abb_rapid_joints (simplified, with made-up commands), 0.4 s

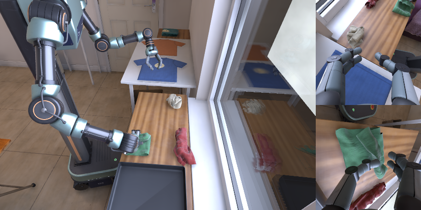R joints -17 40 75 85 -64 -107, 326 -383 55, 17 57 -81, 16 79 59, 20, tips 0 16 133, 12 54 147, -12 54 147. L joints 16 5 86 45 -93 14, 527 122 211, 11 -63 -77, -99 -16 0, 30, tips 0 24 146, 12 -23 147, -12 -23 147. Torso joints 826. Base. Camera 310 -978 846, 16 73 -66, 98 -20 1
T_ROB_R: MoveAbsJ [-17.1,40.1,75.3,84.7,-64.4,-107.1], v10, fine, tool0;
T_ROB_R: g_MoveTo 20.1;
T_ROB_R: Set_thumb [0.0,16.5,133.2];
T_ROB_R: Set_index [11.5,53.6,146.6];
T_ROB_R: Set_middle [-11.5,53.7,146.6];
T_ROB_L: MoveAbsJ [15.9,5.1,85.8,44.5,-93.1,14.2], v10, fine, tool0;
T_ROB_L: g_MoveTo 30.1;
T_ROB_L: Set_thumb [0.0,24.1,145.7];
T_ROB_L: Set_index [11.5,-23.1,146.7];
T_ROB_L: Set_middle [-11.5,-22.9,146.8];
Set_torso [826.4];
Set_base [0.0,0.0,0.0];

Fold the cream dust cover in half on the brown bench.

T_ROB_R: MoveAbsJ [-20.6,40.9,91.5,63.7,-65.4,-85.3], v300, fine, tool0;
T_ROB_R: g_MoveTo 19.9;
T_ROB_R: Set_thumb [0.0,16.7,133.2];
T_ROB_R: Set_index [11.5,53.5,146.9];
T_ROB_R: Set_middle [-11.5,53.8,146.7];
T_ROB_L: g_MoveTo 30.2;
T_ROB_L: Set_thumb [0.0,24.2,145.7];
T_ROB_L: Set_index [11.5,-23.3,146.7];
T_ROB_L: Set_middle [-11.5,-23.0,146.8];
